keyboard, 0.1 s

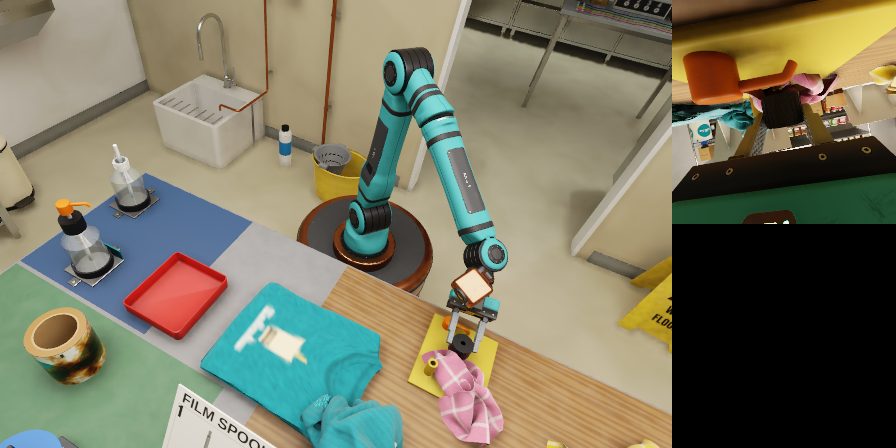R 378 854 473, -31 42 -85, 94 1 -34, 49. Base. Camera 917, 7 71 70, 100 -9 0

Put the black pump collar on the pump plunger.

> r8 w17 x10
